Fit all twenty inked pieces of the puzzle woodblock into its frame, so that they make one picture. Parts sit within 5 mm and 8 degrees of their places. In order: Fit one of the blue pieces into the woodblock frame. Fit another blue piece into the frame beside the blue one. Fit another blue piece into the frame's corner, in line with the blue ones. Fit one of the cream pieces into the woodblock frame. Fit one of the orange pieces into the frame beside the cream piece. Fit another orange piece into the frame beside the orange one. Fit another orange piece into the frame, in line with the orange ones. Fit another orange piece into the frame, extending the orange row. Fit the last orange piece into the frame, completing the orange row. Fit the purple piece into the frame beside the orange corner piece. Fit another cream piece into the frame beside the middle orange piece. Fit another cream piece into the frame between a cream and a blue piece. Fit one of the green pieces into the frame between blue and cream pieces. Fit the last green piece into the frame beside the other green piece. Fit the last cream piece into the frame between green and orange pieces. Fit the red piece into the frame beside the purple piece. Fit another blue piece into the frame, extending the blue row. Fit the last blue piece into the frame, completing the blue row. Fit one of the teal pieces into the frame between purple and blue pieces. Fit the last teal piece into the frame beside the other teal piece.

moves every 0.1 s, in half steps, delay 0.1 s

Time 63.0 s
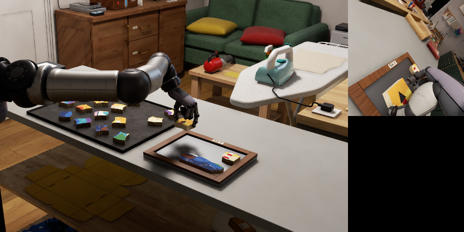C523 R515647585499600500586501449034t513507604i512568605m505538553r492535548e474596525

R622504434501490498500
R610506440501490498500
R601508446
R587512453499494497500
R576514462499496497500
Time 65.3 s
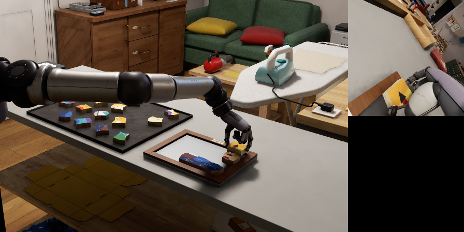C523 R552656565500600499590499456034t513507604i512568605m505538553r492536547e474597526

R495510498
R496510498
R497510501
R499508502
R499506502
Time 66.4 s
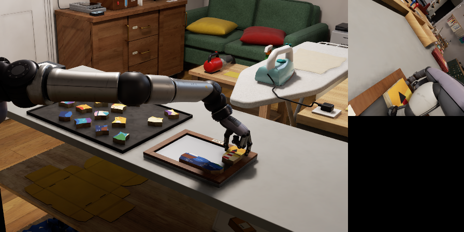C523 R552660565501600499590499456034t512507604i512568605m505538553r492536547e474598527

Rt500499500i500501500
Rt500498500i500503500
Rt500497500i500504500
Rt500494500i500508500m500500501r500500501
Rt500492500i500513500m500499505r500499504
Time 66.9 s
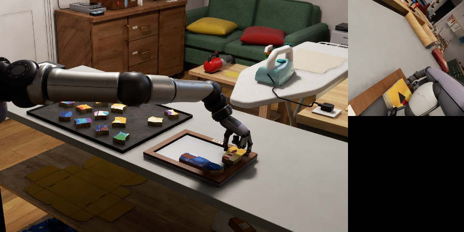C523 R552660565501600499590499456039t512503604i512571605m505538553r492536547e474598527

Rt500495500i500512499m500498506r500498505
Ri500506499m500499506r500498505
Ri500499500m500500505r500499504
R497492501r500500503
R495478502
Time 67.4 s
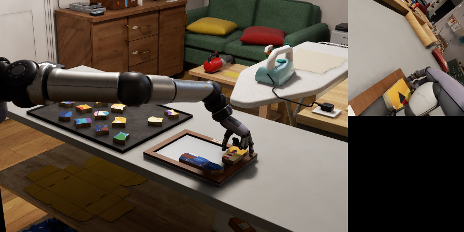C523 R552660565500600499590499456050t512497604i512583605m505536561r492533554e474598527

R487464510500496500500m500500501
R465460528501492498500
R439464549500484500500
R413470571500476500500
R395476587500470500500
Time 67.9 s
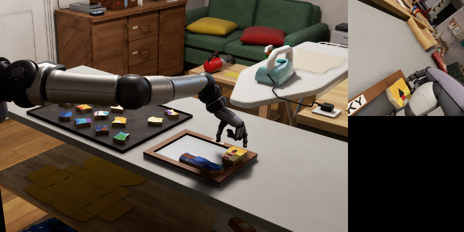C523 R545654570501600499592499461049t512497604i512581605m505536562r492534555e474599523

R382480596500464500500
R376484600500460500500
R375486602502454501500
R375488604501450503500
R373492603499448502500
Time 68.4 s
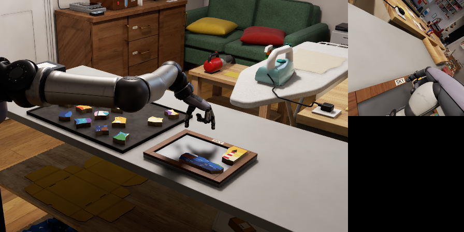C523 R521650591501600500599499488049t512497604i512581605m505536562r492534555e473599521

R373494603499446502500e507478538
R375496604500444500500e506480546
R374496606501442503500e503476552
R374496606501440503500
R372496605501438503500
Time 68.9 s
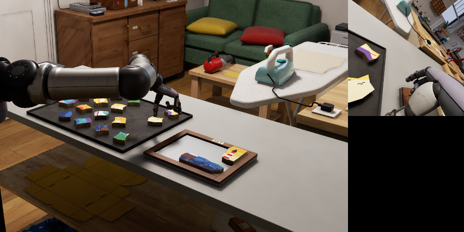C523 R495649613501600500596499528049t512497604i512581605m505536562r492534555e474595529

R373496603500438500500
R374498601500440500500
R375500602500440500500
R375502604502442501500
R375502604502442501500
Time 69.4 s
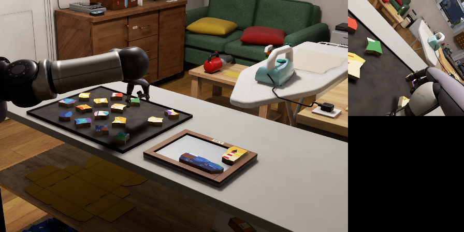C523 R469649635501600500574500567049t512497604i512581605m505536562r492534555e472587546

R373502603501444503500e462488599
R375502604500446500500e455494600
R376506600500450500500e449502600
R381508596500456500500
R387508590502460501500
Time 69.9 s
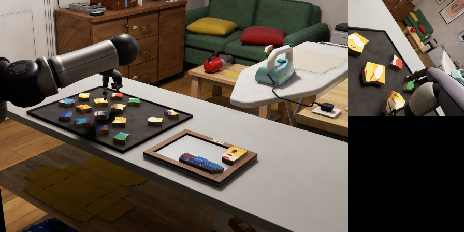C523 R443650657501600500542500591049t512497604i512581605m505536562r492534555e464584568

R398508581502466501500
R410508574502472501500
R421510563500478500500
R429512556502482501500e448522551
R440514546502484501500e457526542
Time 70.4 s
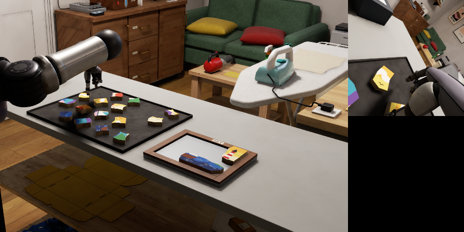C523 R423653674500600499521501598049t512497604i512581605m505536562r492534555e451586585

R454516534502488501500
R470516524
R481516513500496500500
hold
R497504501
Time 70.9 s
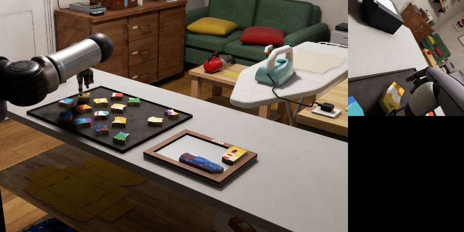C523 R415656680500600500514500599049t512497604i512581605m505536562r492534555e444590592

hold
hold
hold
R499510497t500503500i500497500
R497520497t500505500i500495500
R497528497t500505500i500495500
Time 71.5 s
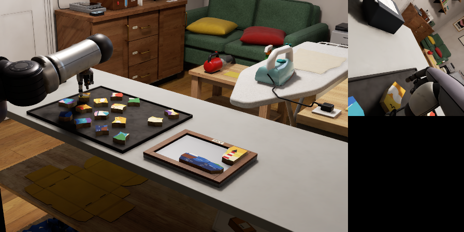C523 R415658680500600500514500599047t512499604i512579605m505536562r492534555e443591592

R496526498t500505500i500495500
Rt500505500i500495500
R498508499i500495500
Rt500504500i500495500
Rt500504500i500495500
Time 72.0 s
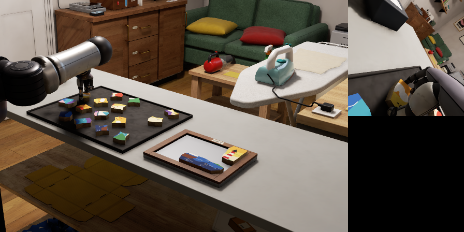C523 R415662680500600500514500599036t512506604i512571605m505536562r492534555e443593593

Ri500495500
Rt500501500i500497500
Rt501506500i501493500m500500498r500500499
Rt501511499i501489499m500500497r500500497
hold
R498494499t501513499i501488498m500500497
R498480499r500500498
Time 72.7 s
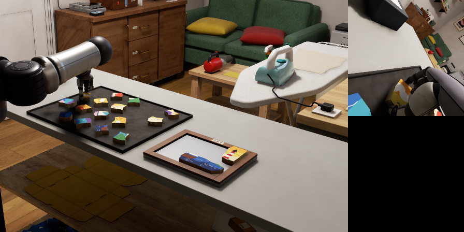C523 R415662680500600500514500599032t513508604i513568605m505536559r492534553e443593593

R502464496m500500497r500500498
R517450481501504498500i501488499r500500498
R538446464e542470464
R567450438500508500500m500500498r500500498e566468440
R591460418500510500500e583474417
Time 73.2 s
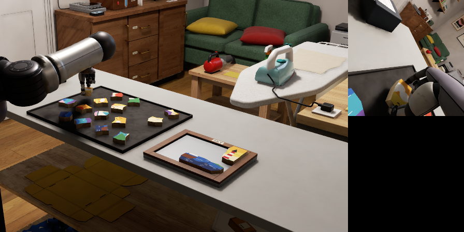C523 R419654677500600500516500599032t513508604i513568605m505537556r492534550e446588590

R610470402500514500500e590478398
R619476396500516500500t500513499m500501498r500501499e587490388
R621482392500518500500
R621486392498518499500
R621488392498520499500
